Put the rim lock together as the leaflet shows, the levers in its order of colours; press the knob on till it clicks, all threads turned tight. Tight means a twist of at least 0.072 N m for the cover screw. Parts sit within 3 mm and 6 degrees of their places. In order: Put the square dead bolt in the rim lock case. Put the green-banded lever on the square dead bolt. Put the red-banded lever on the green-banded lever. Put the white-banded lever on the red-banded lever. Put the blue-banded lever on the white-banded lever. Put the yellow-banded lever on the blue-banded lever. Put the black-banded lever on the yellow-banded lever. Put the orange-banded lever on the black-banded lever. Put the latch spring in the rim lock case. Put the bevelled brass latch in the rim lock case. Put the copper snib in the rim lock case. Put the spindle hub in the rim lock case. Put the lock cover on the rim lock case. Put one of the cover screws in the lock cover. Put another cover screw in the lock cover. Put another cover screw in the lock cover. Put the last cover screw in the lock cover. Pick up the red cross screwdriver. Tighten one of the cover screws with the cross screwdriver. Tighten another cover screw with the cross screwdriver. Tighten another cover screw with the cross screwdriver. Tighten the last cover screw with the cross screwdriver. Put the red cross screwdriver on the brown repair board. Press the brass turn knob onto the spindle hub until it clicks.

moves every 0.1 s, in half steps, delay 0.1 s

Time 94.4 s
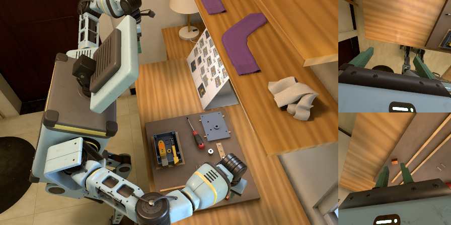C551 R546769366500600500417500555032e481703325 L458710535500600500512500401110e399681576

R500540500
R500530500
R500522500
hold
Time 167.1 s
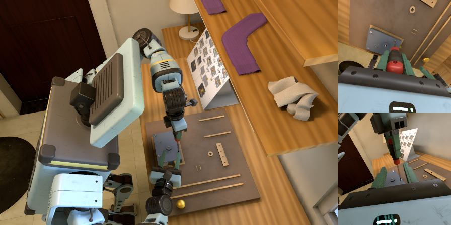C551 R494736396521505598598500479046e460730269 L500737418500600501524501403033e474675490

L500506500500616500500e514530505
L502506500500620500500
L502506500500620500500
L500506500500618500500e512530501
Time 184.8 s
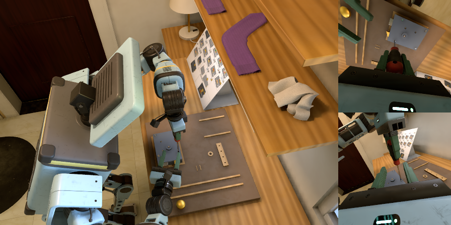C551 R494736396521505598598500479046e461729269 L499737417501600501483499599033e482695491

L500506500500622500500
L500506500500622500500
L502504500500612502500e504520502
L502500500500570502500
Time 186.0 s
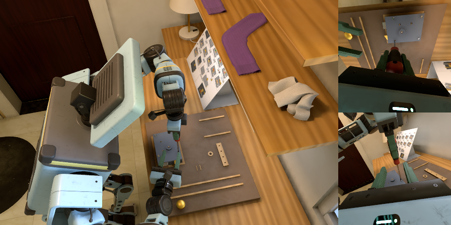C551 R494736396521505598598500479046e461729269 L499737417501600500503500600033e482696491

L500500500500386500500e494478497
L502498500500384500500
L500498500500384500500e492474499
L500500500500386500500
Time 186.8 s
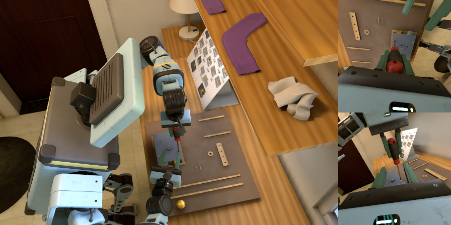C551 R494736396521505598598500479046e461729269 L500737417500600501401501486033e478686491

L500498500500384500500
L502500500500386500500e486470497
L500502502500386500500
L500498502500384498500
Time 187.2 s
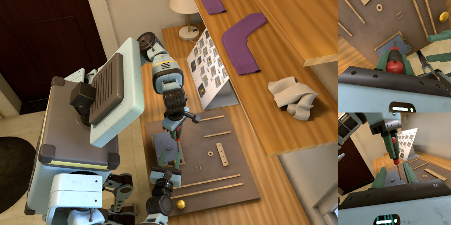C551 R494736396521505598598500479046e461729269 L500737417500600501447501415033e476680491

L500498500500384498500e484468496
L500498500498386500500
L500500500498394500500e484470494
L500506500500434500500
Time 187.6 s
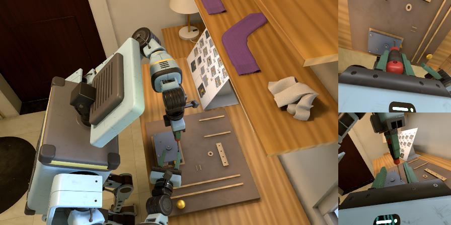C551 R494736396521505598598500479046e461729269 L500736417500600500531500405033e473674490

L500510500500476500500e504506500
Le508516505
hold
L500504500500502500500
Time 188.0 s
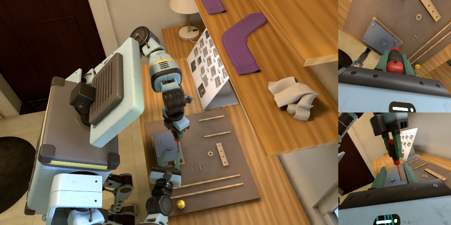C551 R494736396521505598598500479046e461729269 L500737417500600500558500419033e472673489

hold
L500504500500508500500
L502506500500536500500
L502506500500570500500e510520505
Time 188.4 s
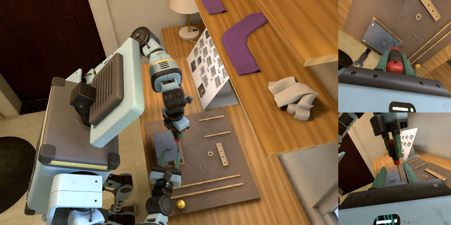C551 R494736396521505598598500479046e461729269 L500737417500600500557500418033e473673489

L502506500500596500500
L500506500500612500500e515532508
L500506500500618500500
L500506500500620500500e514532505
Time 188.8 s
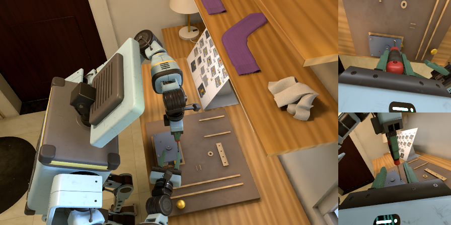C551 R494736396521505598598500479046e461729269 L500738417500600501494501400033e475678490

L502506500500620502500
L502506500500622502500e512530505
L500506500500622500500
L500506500500620500500e510526501
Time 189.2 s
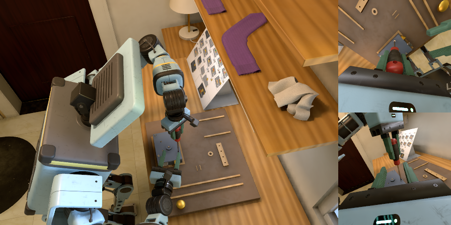C551 R494736396521505598598500479046e461729269 L500738417500600501419501442033e478684491

L500506500500620500500
L500506500500620500500e510528499
L500506500500622500500
L500506500500622500500e508526501
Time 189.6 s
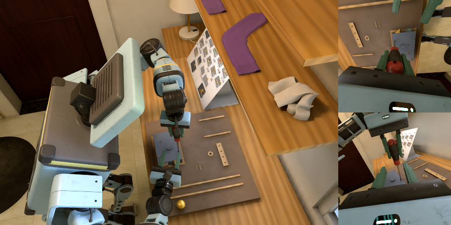C551 R494736396521505598598500479046e461729269 L500738417501600501404500527033e480690491

L500506500500620500500
L500506500500620500500e506522501
L500506500500620500500
L500506500500620500500e506524499
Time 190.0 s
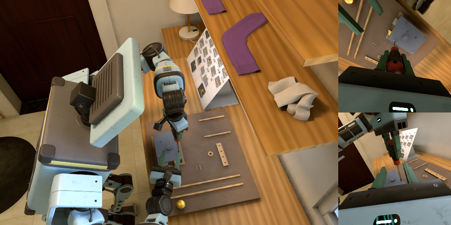C551 R494736396521505598598500479046e461729269 L499738417501600501461500592033e481695491

L500506500500620500500
L502506500500622500500e504520502
L502506500500622502500
L502504500500612502500
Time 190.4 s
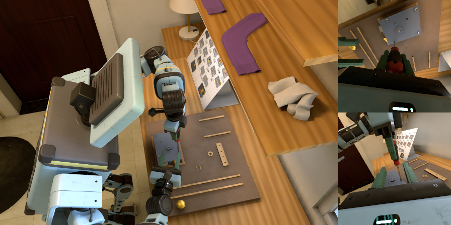C551 R494736396521505598598500479046e461729269 L499738417502600501548499588033e482699491

L500500500500570500500
L500494500498518500500e498494502
L500492500498458500500e494474503
L500494500500410500500e487454509
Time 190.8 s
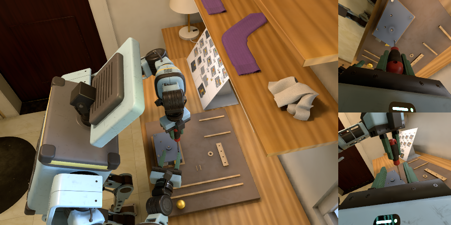C551 R494736396521505598598500479046e461729269 L499737417501600501585499553033e483701491

L500498500500388500500
L500498500500386498500e492472503
L500500500500386500500
L500500500500384500500e492476503
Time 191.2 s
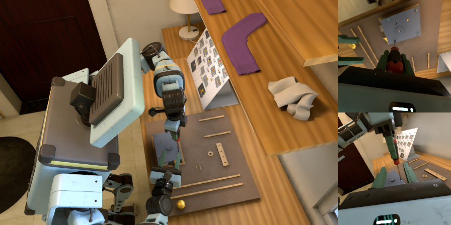C551 R494736396521505598598500479046e461729269 L499737417501600501525499597033e481693491

L500500500500384500500
L500498498500386500500e492476499
L500500500500386500500
L502500500500386498500
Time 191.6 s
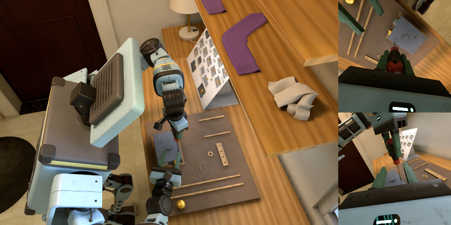C551 R494736396521505598598500479046e461729269 L499737417501600501442500581033e479688491

L500500500500390500500
L500498500498392500500
L502498500500392500500e490476499
L500500500500388500500
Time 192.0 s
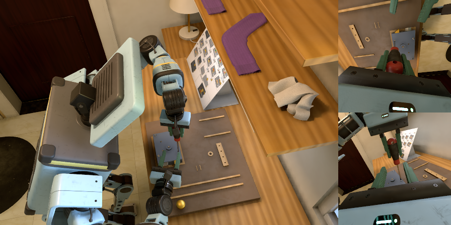C551 R494736396521505598598500479046e461729269 L500737417501600501401501510033e478685491

L500500500500386500500
L500500500500386500500e486470497
L500498500500386500500
L500498500500384500500e484468494
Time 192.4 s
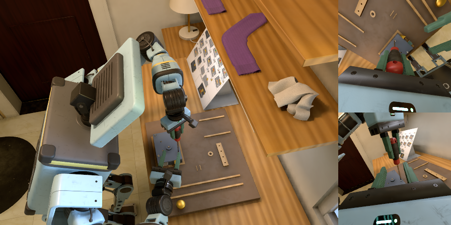C551 R494736396521505598598500479046e461729269 L500737417500600501427501432033e475679490

L502500500500384500500
L502500502500386498500e482468494
L500500502498386498500
L498498500498388500500e481466490
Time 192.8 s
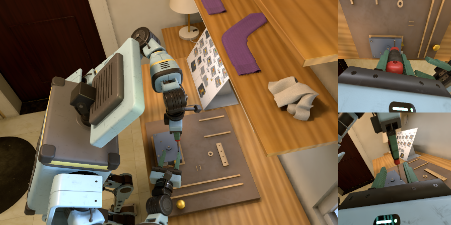C551 R494736396521505598598500479046e461729269 L500737417500600501505501400033e472672489

L498504500500424500500
L500510500500470500500e502504500
L500510500e508514505
hold
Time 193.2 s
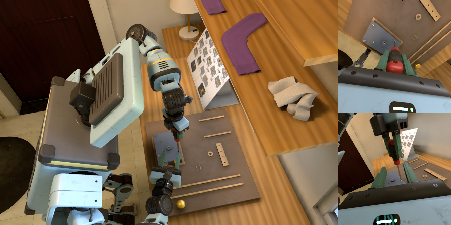C551 R494736396521505598598500479046e461729269 L500738417501600500558500418033e470668488

hold
hold
L500506500500536500500e519534512
L500506500500574500500
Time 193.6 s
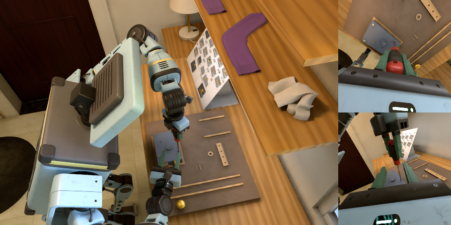C551 R494736396521505598598500479046e461729269 L500738417500600500555500417033e470669488

L502506500500598502500
L502506500500612502500e517536508
L500506500500620500500
L500506500500622500500e513532507
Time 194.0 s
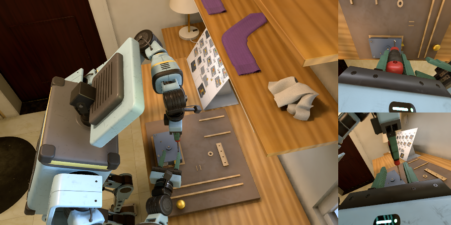C551 R494736396521505598598500479046e461729269 L500738417500600501483501401033e475677490

L502506500500620502500
L502506500500620502500e514532501
L500506500500614500500
L500506500500608500500e508520501
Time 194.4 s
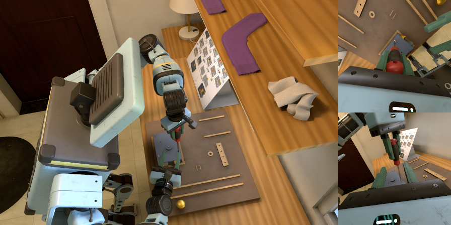C551 R494736396521505598598500479046e461729269 L500738417500600501413501451033e478684491

L500506500500610500500e504512502
L500506500500616500500
L500506500500620500500e508524503
L500506500500620500500
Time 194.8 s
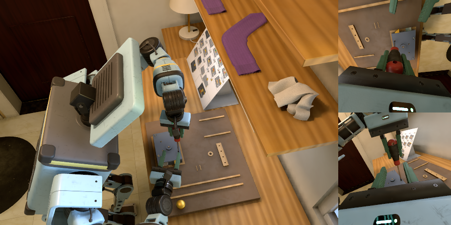C551 R494736396521505598598500479046e461729269 L500738417501600501405500532033e479688491

L500506500500620500500e508526503
L500506500500622500500
L500506500500620500500e506522503
L502506502500620502500
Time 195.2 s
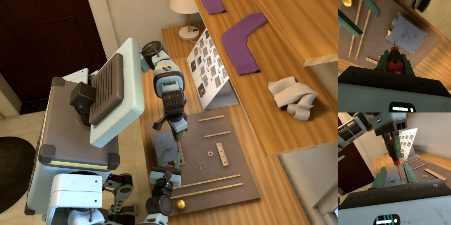C551 R494736396521505598598500479046e461729269 L499738417501600501466499594033e481693491

L502506502500620502500
L500506500500620500500e506524501
L500506500500622500500
L502506500500620500500e504520500
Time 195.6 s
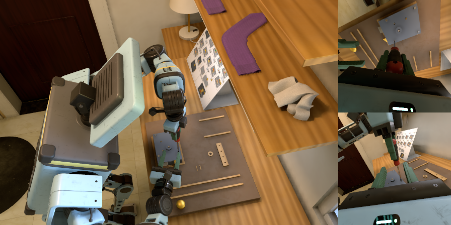C551 R494736396521505598598500479046e461729269 L499738417502600501552498586033e482697491

L502502500500584502500
L502494500
L500492500498476500500
L500494500498422500500e495486506
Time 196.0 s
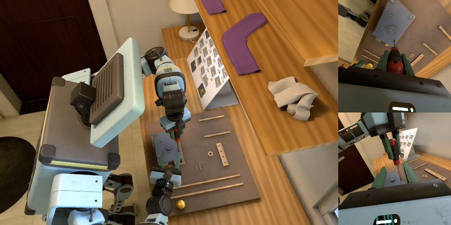C551 R494736396521505598598500479046e461729269 L500737417501600501584499554033e483699491

L500498500500394500500
L500500500500386498500e494476501
L500502500500384500500
L500498500500384500500
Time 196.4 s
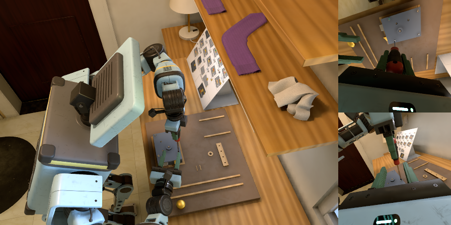C551 R494736396521505598598500479046e461729269 L499737417502600501521499598033e482696491

L500498500500386500500e494478497
L500500500500386500500
L500500500500384500500e492476501
L502498500500384500500
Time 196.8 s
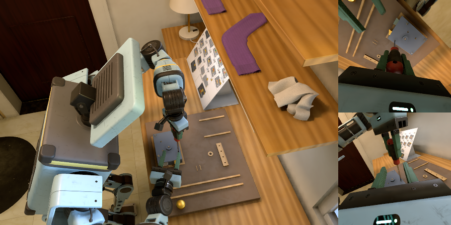C551 R494736396521505598598500479046e461729269 L499737417501600501438500579033e480692491

L500498500500386500500e490472499
L500500500500386500500
L500500500500388500500
L502500500500392500500
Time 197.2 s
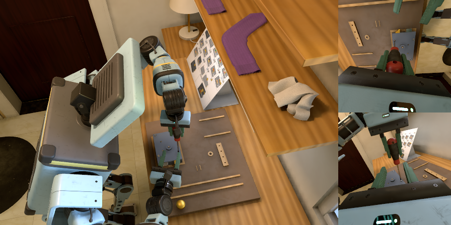C551 R494736396521505598598500479046e461729269 L500737417500600501400500503033e478686491

L500498500500394500500
L500500500500390500500
L500500500500386498500
L500500500500386500500e486468497
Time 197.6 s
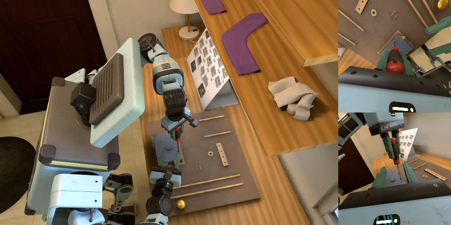C551 R494736396521505598598500479046e461729269 L500737417500600501430501428033e477682491

L500498500500386500500
L500498500500384500500
L500500500498384500500e484470496
L500500502498386498500
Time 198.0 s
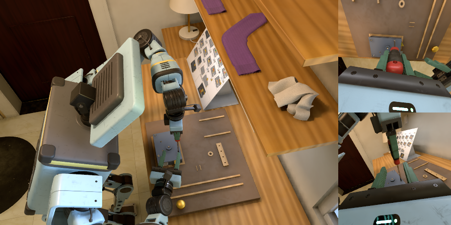C551 R494736396521505598598500479046e461729269 L500737417500600501510501401033e474676490

L500502502500412500500
L500508502500458500500
L500510500500490500500e504508502
Le506510503
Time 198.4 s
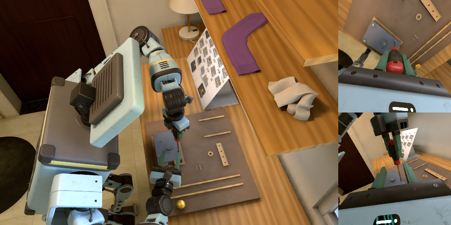C551 R494736396521505598598500479046e461729269 L500738418500600500558500418033e472672489

hold
hold
hold
L500506500500534500500
L500506500500572500500
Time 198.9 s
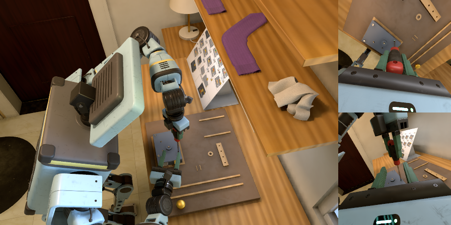C551 R494736396521505598598500479046e461729269 L500738418500600500558500419033e472673489

L502506500500598500500e514528505
L502506500500612502500
L500506500500618500500e516534506
L500506500500620500500
